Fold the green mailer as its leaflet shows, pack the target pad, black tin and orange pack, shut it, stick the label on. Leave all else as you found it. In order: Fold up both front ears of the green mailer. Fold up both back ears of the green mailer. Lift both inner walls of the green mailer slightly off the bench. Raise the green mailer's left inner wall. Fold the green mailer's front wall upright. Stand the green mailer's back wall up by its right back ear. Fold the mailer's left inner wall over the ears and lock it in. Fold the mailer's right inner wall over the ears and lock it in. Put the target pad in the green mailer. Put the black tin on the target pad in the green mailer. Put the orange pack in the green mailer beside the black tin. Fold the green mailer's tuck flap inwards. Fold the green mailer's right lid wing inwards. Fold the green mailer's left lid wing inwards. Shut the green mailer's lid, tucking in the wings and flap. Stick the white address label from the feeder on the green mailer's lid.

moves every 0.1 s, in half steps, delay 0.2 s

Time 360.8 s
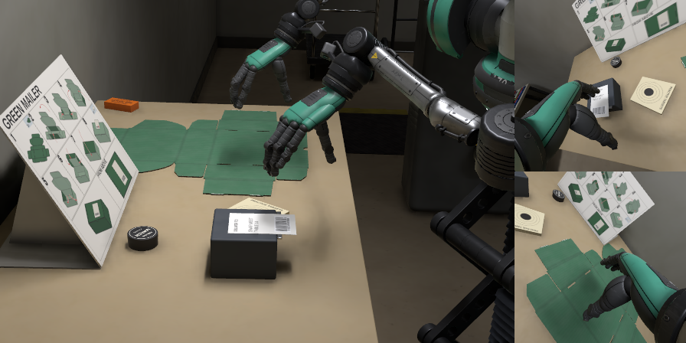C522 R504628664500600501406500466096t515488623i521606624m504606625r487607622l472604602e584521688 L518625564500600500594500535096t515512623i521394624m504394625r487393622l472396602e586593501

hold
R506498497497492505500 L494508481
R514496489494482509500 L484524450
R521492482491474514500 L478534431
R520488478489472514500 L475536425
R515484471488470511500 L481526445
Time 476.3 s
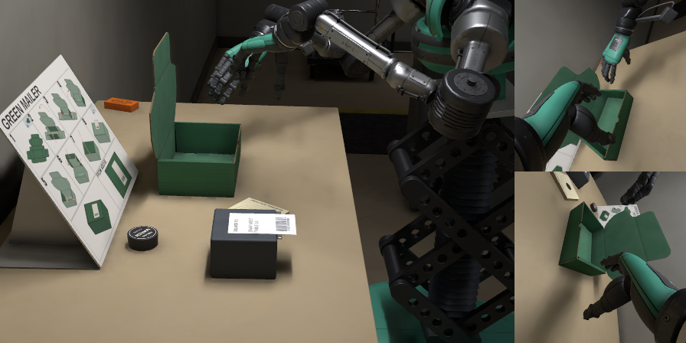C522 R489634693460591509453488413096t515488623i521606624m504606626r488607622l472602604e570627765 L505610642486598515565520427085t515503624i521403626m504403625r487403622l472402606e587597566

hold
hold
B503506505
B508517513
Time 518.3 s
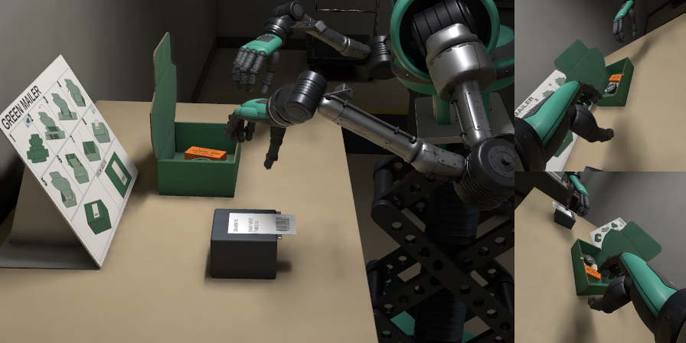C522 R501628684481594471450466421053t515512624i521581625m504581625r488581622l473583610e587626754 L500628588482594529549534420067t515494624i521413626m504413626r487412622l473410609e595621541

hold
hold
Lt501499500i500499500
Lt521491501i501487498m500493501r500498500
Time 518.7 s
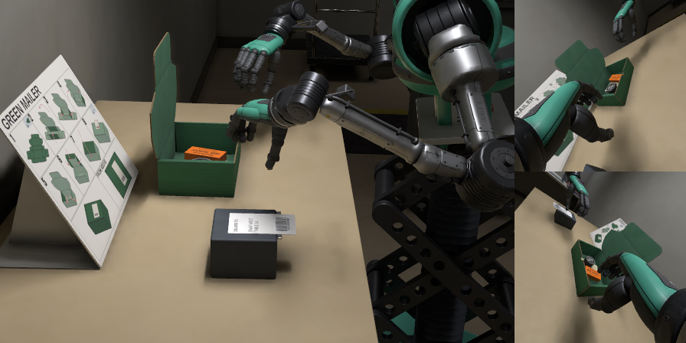C522 R501628684481594471450466421053t515512624i521581625m504581625r488581622l473583610e588626754 L500628587482594529549534420067t515494624i521413626m504413626r487412622l473410609e595621541

Lt547464492i503469491m500475500r499486499l498496499
Lt553440475i504455479m500452490r498471496l494486494
Lt530427458i504465480m500449480r496456483l490476485
Lt492434457i503481486m500463478r497465483l490473479
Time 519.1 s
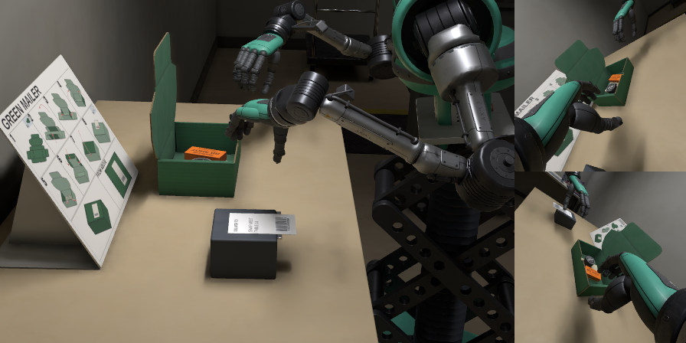C522 R502628684481594471450466421053t515512624i521581625m504581625r488581622l473583610e587626754 L501628587482594529549534420064t563462617i524381616m504384625r486396621l470405607e595621541

Lt485462473i501491492
Lt485483489i501493493m500494493r499490491
Lt493495498r499493492l499497497
Rt501501501i500501500 Lr499495494
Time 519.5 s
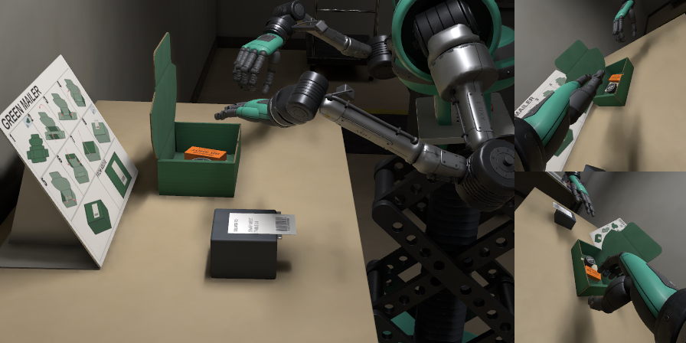C522 R502628684481594471450466421053t515512624i521581625m504581625r488581622l473583610e587626754 L501628587482594529549534420030t560398574i526359600m504348603r483360603l461378587e595621541

Rt521512501i501512500m500507502r499502500 Ll500499499
Rt546535490i503533493m500525503r499512500l498505498 Ll500499498
Rt551556473i505549481m500547495r498531497l494518493 Lt499500500
Rt528567458i505545475m501557480r496550485l491528486
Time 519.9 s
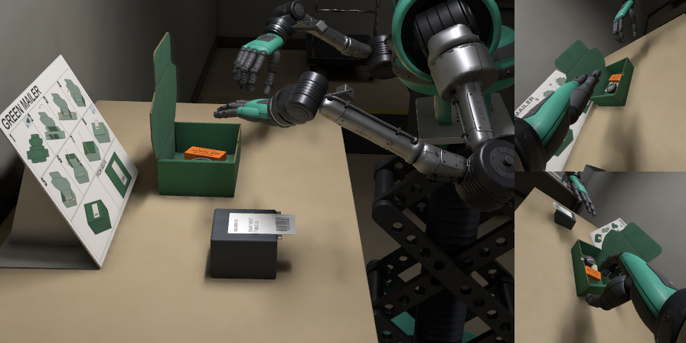C522 R501628684481594471450466421053t540525624i522596624m504591628r487585622l472585609e587626754 L501628587482594529549534420029t556396574i527357597m504347602r482355597l460377585e595621541

Rt495559459i503524484m501543476r496543481l490531479 Ll500499499
Rt483536474i501509492
Rt487514491i500505494m500509491r499510491l497509491 Ll499498498
Rt493504499r500507494l499504496 Ll499498498
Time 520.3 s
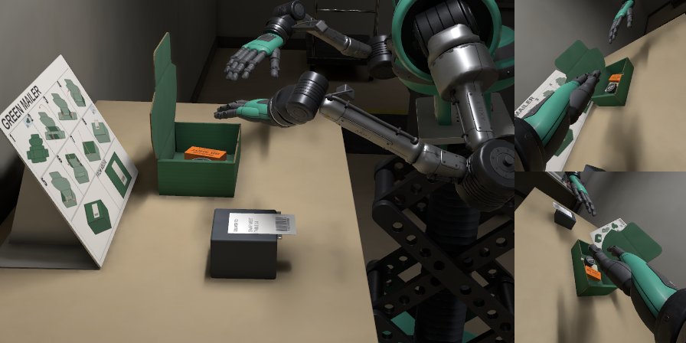C522 R502628684481594471450466421030t563599576i526639602m505650605r483637605l461619589e587626754 L501628587482594529549534420029t555396574i527357597m504347602r482355597l461377586e595621541

R495496497r500505495 L502504508
R481484487498502502500r500503497l500501499 L502522530500496500500
R467472478495504505500t499501499 L502540553500494500500l500501500
R455460470493504507500 L506554570500492502500l500501501
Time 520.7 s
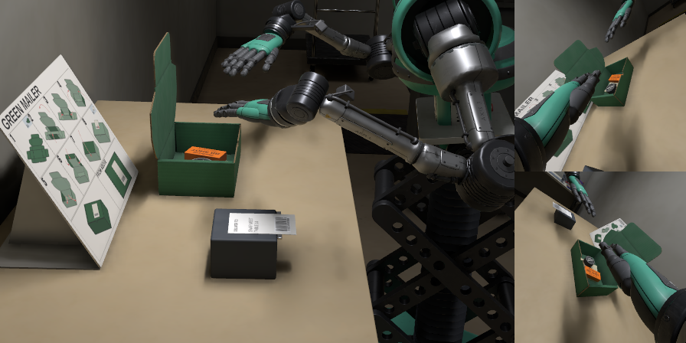C522 R500627682481594471449465421030t556603575i526643597m504654602r483644598l460623585e585626753 L501630590482594529550534420029t555396574i527357597m504347602r482355597l460376584e596622542

R450452463493506507500 L506562580502490502500
R448448461493508507500 L506564584502490502500
R448448461491508508500 L506562584503488504500
R446450462491506508500 L506558582503486504500
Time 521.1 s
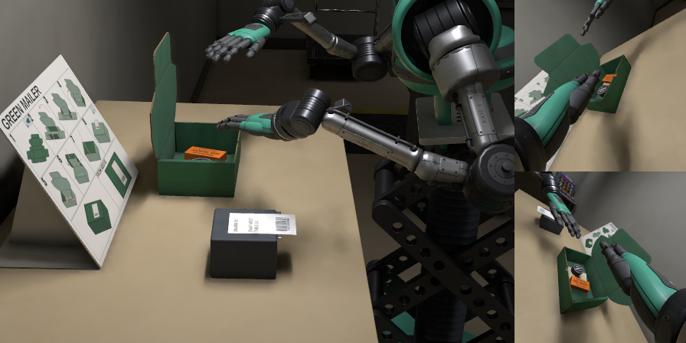C522 R489617675475591467448459425029t556604574i526643597m504654602r483645597l460623585e573626747 L502643607480594528555534424029t555396574i527357597m504347602r482355597l460377585e599625546

R443454460491508508500 L504554575502488502500
R439462459489508508500 L502546551502490502500
R435468462489508508500 L499540527502492502500
R436478466489508508500 L498538509
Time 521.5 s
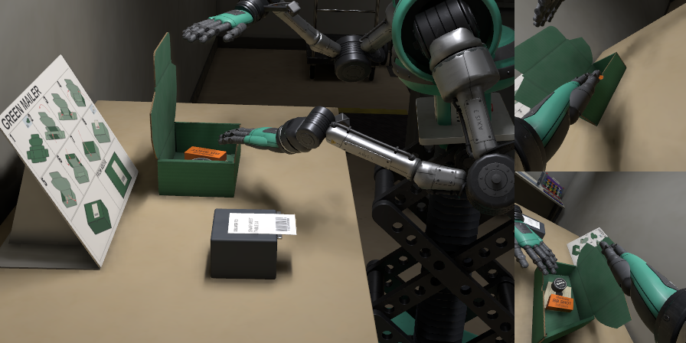C522 R476607666468587463446451431029t556604574i526643597m504654602r483645597l460623585e561623739 L502655622476593527561536430029t555396574i527357597m504347602r482355597l460377585e601631554

R441490471489508508500 L496538501
R451504477491508506500 L496538499i500499499
R464514485493508504500 L496536499i500502502e502506510
R480522494 L498526498m500500501e500506510
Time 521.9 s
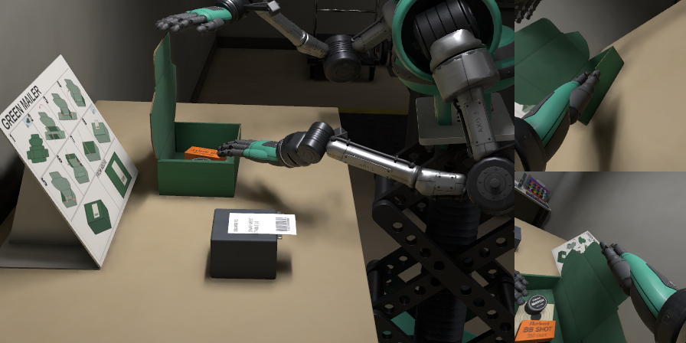C522 R463604659462583459445444438029t556604574i526643597m504654602r483645597l460623585e555622731 L501662623474592528562538432033t555396574i527351589m504347602r482355597l460377585e602632556

R494528501498502502500 L500520500i499507510m501501502e499504504
R504528501 Li499508511
R512528500 Li499509512m501504505
R524524499 L502518498493500493500i499510513
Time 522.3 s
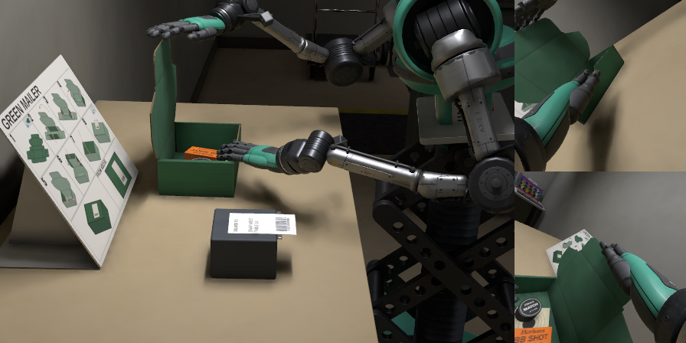C522 R462609658460582458445442440029t556604574i526643597m504654602r483645597l460623585e557624729 L501663623472591530561541433035t555396574i527350588m504344598r482355597l460377585e603632556

R535528499l500499501 Li499511513m501504505
R538540499m500499501 Li500512513m501504505
R538550499502500491500 Li500512513
R535558501506500487500l499496505 Lm501504504
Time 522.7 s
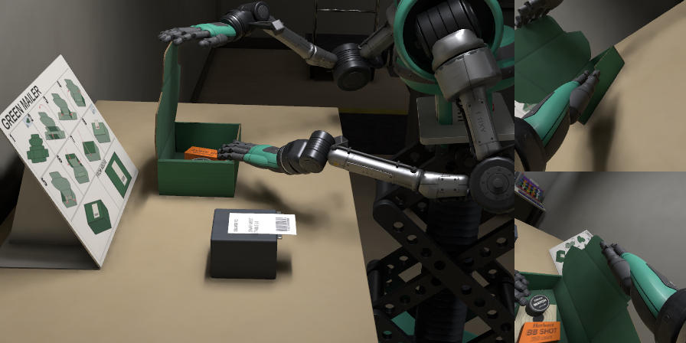C522 R469612658457580458447440440030t556604574i526643597m504655600r483647595l461626581e563628732 L501663624472591531561542433033t555396574i527351589m504345600r482355597l460377585e603632557

R531566502508502480500m500497504l499495507 Li500515515
R525568501513506473500r499496504l499494507 Li500516516m501504505
R522544498515512473500m499496505r499497503l499496505 Li500517518m501504504
R519524494517518474500r500499501 Li501519519
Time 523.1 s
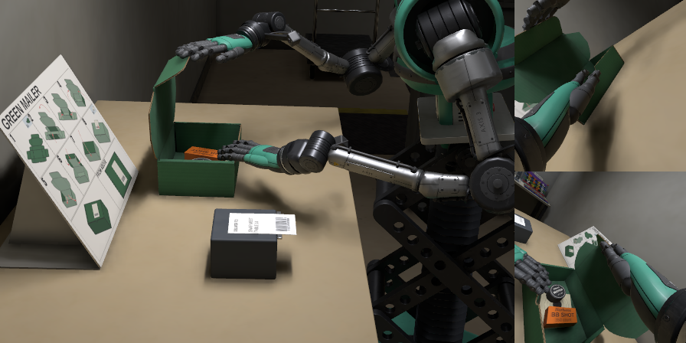C522 R477621658463586464441448438030t556604574i526643597m505655600r482645597l460623586e569631734 L501663624472591530562541433032t555396574i526352590m505347602r482355597l460377585e603632557

R513518493519520474500i500501500e474498472 Li502515516
R496516493519522474500l501497503e465492466 Li503515516m499501501
R482520491516520477500m499496504l501497503 Lm499500500
R470522494511516482500l501500499 Li503516517m499499500
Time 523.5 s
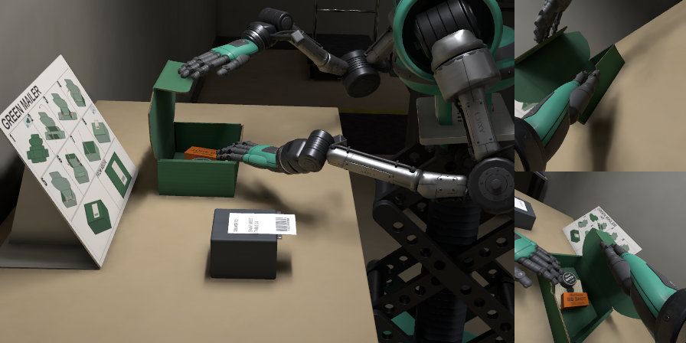C522 R480625657473594480426466442030t556604574i527644596m505654601r482646596l459621588e565631729 L501663624473591530562541433029t555396574i525354592m505350605r482355597l460377585e603633557

R469522496508510486500r500497504l500503497 Lm499498499
R480516500506506491500l500503496 Li503518518
Rr500495506l500502498 Lm500499499
R496508501r500496505 Li503516516m500499499
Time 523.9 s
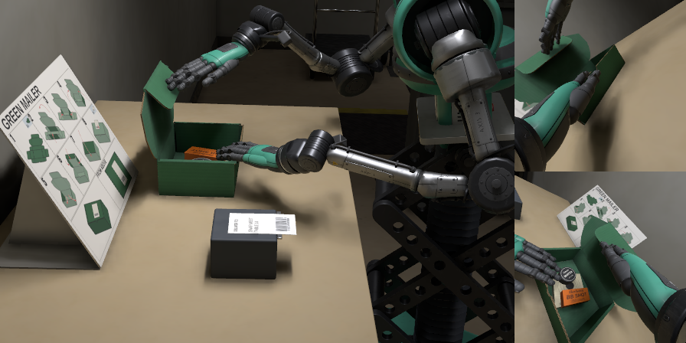C522 R476628657478597487419475447029t556604574i527644597m505653603r483647595l460622586e560629725 L501663624472591530562541433031t555396574i526354593m504347603r482355597l460377585e603632557

R503506504m499498503r499496505 Li503516516m500499498
R525508513 Lm500499498
R548508527m499499501r499497503 Li503517517m500501500
R564506536m499499501 L504520497
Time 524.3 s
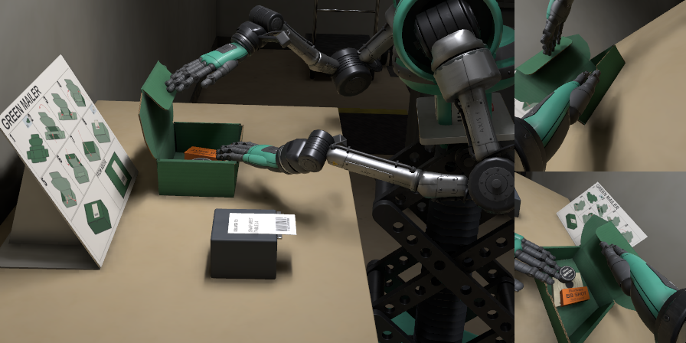C522 R478628658479597488419475447029t555604574i527644597m504652604r483645597l460623585e562630726 L500663623473591531562541433031t555396574i527354593m504346601r482355597l460377585e603632557

R571506539r498498502 Li502518518
R566506534m499500500r498498502 Li502519519
R552504526m500502498
R527502513m501502497r500501499 Li502521520
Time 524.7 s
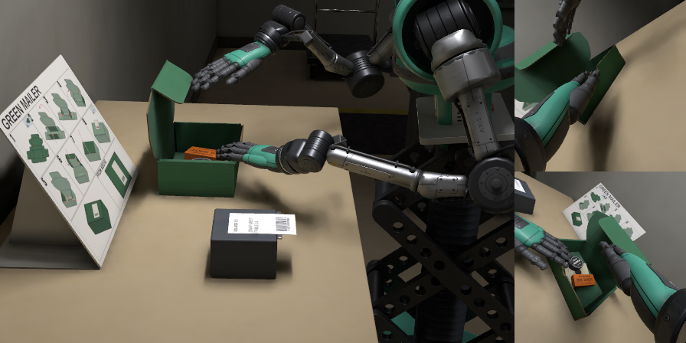C522 R492629665479597488419476447028t555604574i527644597m504651605r482643600l460623585e573633735 L500663624472591531562541433031t555396574i527354593m504347602r482355597l460377585e603632557

R507502503r501502498
Rr501502498
hold
R498500500 Li501521519
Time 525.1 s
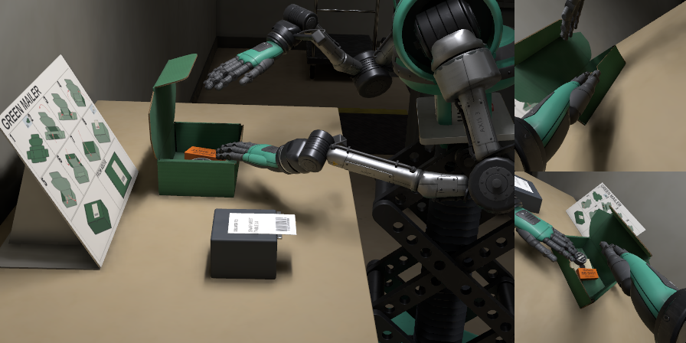C522 R496630667480597488419477447029t555604574i527644597m504653602r482644598l460623585e575633737 L500663624472591531562542434030t555396574i527355595m504347602r482355597l460377585e603632557

hold
R496502501 Li501522519
Li501522519
Li501522519
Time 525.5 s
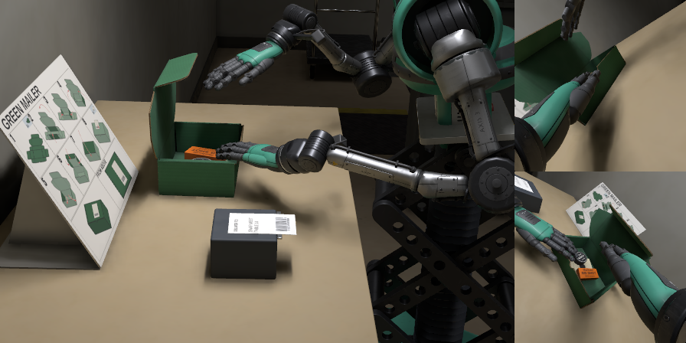C522 R496630667480597488418477447029t555604574i527644597m504653602r482645598l460623585e575633737 L500662624472591531562542434030t555396574i527356596m504347602r482355597l460377585e603632557

hold
hold
R488506531500494502500
R478514563501488504500
R471520589501486506500
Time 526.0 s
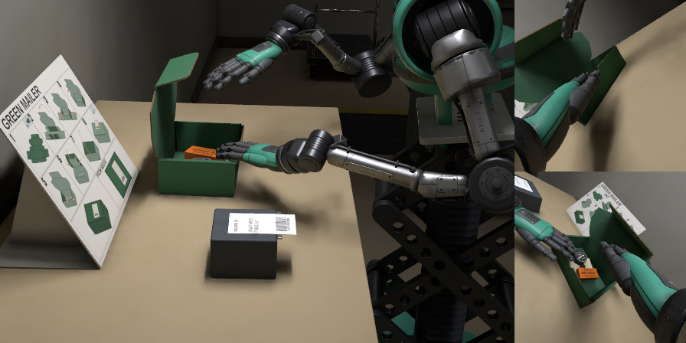C522 R495630669480597488420476445029t555604574i527644597m504653602r482645598l460623585e576633739 L500662624472591531562542434029t555396574i527357597m504347602r482355597l460377585e603632557

R465520601502484508500
R462520605504480507500
R459518604504478507500
R453518601504478507500 Li500521518
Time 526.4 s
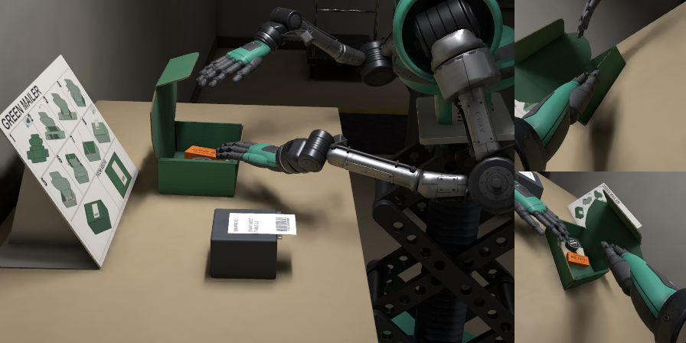C522 R488634691477596487429474435029t555604574i527644597m504653602r482645598l460623585e583627751 L500662624472591531562542434029t555396574i527357597m504347602r482355597l460377585e603632557

R446520596503476506500
R435520586503474506500
R422518572504472507500
R410518550505470507500
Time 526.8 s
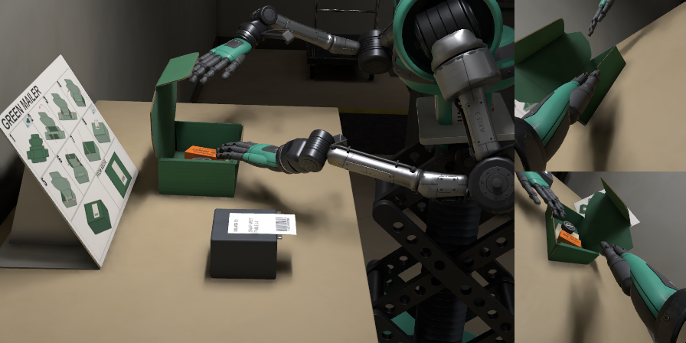C522 R477638712475595484443472423029t555604574i527644597m504653602r482645598l460623585e579622754 L500662624472591531562542434029t555396574i527357597m504347602r482355597l460377585e603632557

R402520529507472507500
R407518512507476507500
R420514497507480507500
R449508479507488505500
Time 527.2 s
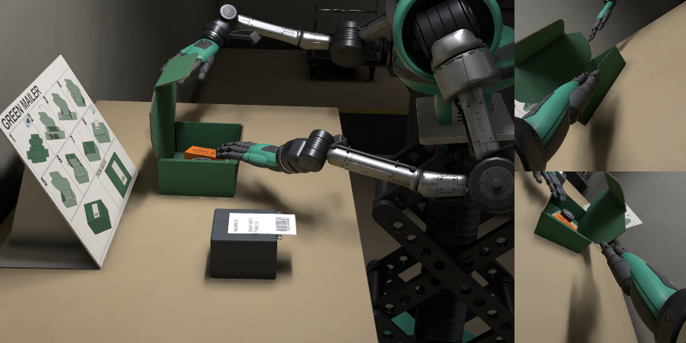C522 R457642719474595482462473412029t555604574i527644597m504653602r482645598l460623585e557613745 L500662624472591531562542434029t555396574i526357597m504347602r482355597l460377585e603632557

R475504464
R492504457 Li501520518
R502502459
R521502473
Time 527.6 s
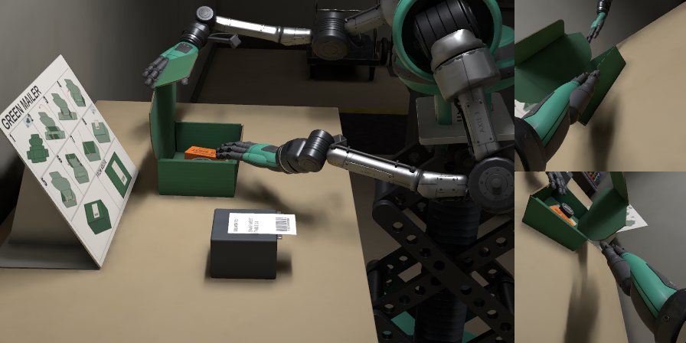C522 R450643713473595483468474409029t555604574i527644597m504653602r482645598l460623585e550610739 L500662624472591531562542434030t555396574i526356596m504347602r482355597l460377585e603632557

R540500488500500498500
R556502497497502496500
R564502494497506494500
R566504483494512491500 Li501522519
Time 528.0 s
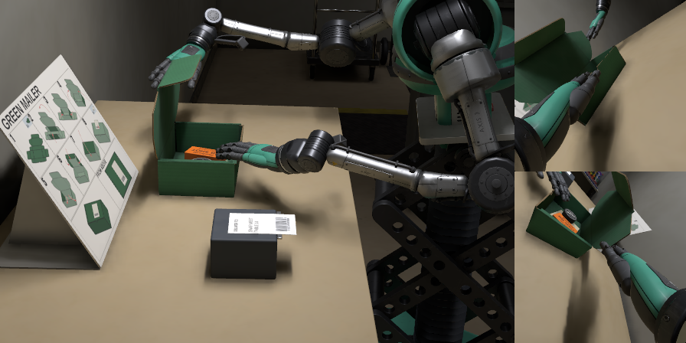C522 R458643709474595483467474409029t555604574i526644597m504653602r482645598l460623585e557616743 L500662624472591531562542433030t555396574i527356596m504347602r482355597l460377585e603632557

R565504469494514489500
R560504452494520489500
R552502433492526489500 Li500521518
R541498421492528489500i504500499
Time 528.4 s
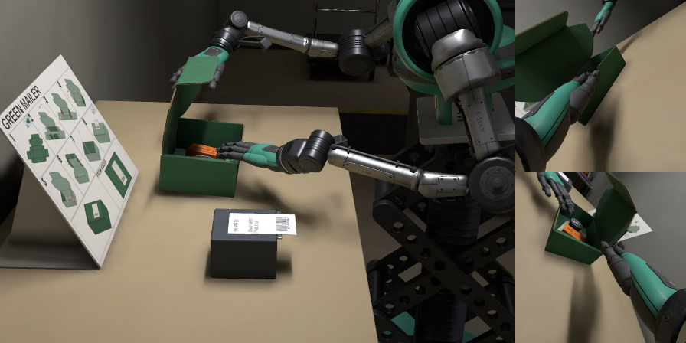C522 R472643703478596482454473416029t555604574i523643598m504653602r482645598l460623585e571623748 L501662624472591531561542433029t555396574i528357597m504347602r482355597l460377585e603632556

R528494415494530491500i505501498
R512494418496530491500i506502497m500499501
R500496418498528492500i504501498m504502498 Li500520517
R483498432499524496500i501501499
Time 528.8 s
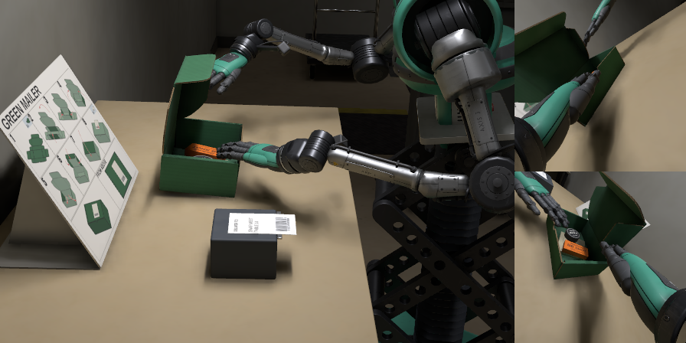C522 R479642687480596481433473431027t555604574i527643597m499650604r482645598l460623585e576628746 L500662624472591531562542434029t555396574i526357597m504347602r482355597l460377585e603632557

R472500449500518500500i499500500m505504496
R478500472502510500500i498500501m505504496 Li503520517
R489500488
hold
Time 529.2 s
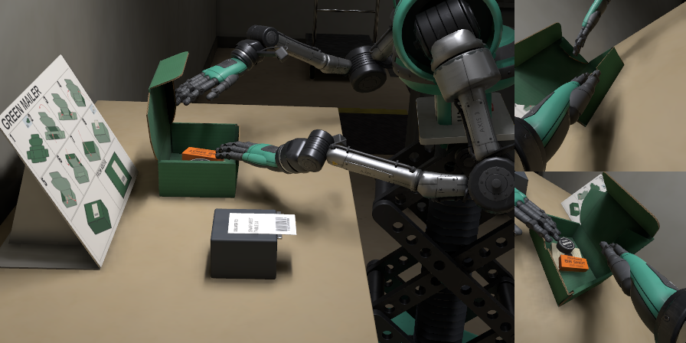C522 R476642676479596484423474442029t555604574i528644596m505652603r482645598l460623585e572631738 L500662624472591531562542434029t555396574i525357597m504347602r482355597l460377585e603632557

R500502502 Li504520518
R518502511500500500500
R539502523m499501499 L506522497
R546500536 L506504497i504521519
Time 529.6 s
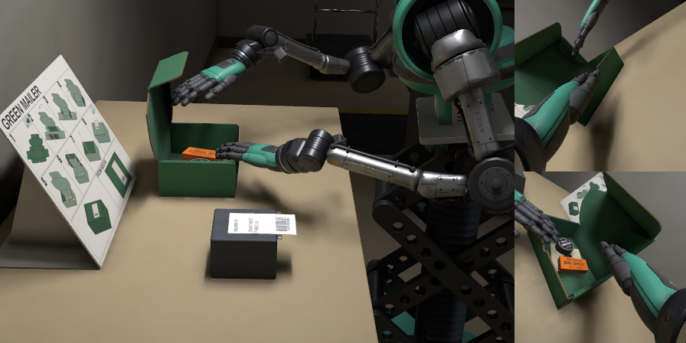C522 R477642676479596484423473442029t555604574i527643597m507654601r482645598l460623585e573631739 L500662624472591531562542434030t555396574i526355595m504347602r482355597l460377585e603632557

R542500547m498501500 L506486497
R531500553 L504474497i503520516
R520502549 L502468498i502514511
R510500531m499499501 L502478500i501507505
